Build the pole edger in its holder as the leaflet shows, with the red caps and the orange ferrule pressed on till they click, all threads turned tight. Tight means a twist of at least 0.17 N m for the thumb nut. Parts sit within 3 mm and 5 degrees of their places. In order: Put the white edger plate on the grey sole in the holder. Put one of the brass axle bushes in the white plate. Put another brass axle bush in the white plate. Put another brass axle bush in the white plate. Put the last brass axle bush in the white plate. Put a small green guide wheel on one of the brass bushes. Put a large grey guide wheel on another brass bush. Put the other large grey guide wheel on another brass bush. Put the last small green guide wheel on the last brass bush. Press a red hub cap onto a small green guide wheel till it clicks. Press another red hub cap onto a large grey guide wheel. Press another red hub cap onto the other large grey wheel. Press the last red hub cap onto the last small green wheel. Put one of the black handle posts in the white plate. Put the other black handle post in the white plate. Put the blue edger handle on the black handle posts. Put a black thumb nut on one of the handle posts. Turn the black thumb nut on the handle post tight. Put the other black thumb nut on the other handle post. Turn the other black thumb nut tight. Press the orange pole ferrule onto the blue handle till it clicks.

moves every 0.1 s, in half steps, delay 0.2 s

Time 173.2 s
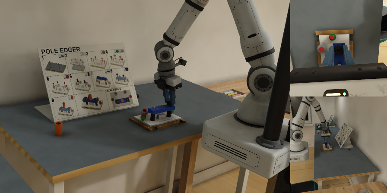C519 R538633624521596520568501426022e573499598

R500500500498500501500
R500500500491500508500
R500502500484500515500
R500504500482500519500
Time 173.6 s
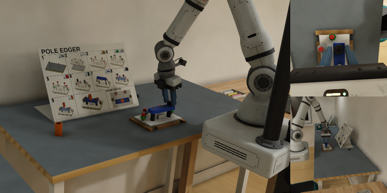C519 R538633623520596519568501426033e573499598

R500504497482500519500
R499502498481500521500
R499500498482500519500
R500498500490500513500
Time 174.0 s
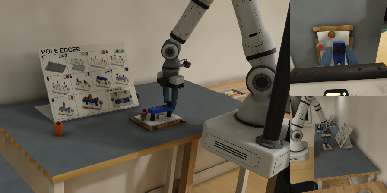C519 R538634623507600507568500427033e578497600

hold
R500500500
R500502500499500498467
R500500500
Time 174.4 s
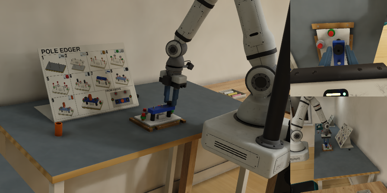C519 R538634623499600501568501427033e581496602

hold
hold
hold
hold
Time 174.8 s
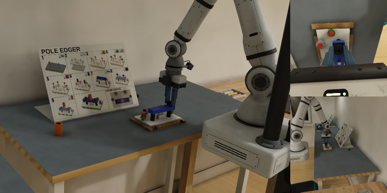C519 R538634623500600500568500427022e581496602

R500500500501508502500
R500500500501546502500
R500500500500586500500
R500500500500606500500
R500500500500610500500
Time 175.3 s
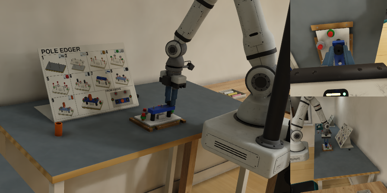C519 R538634623500600500558500418022e581496602

R500500500501612502500
R500500500501614502500
R500500500500612500500
R500500500500612500500
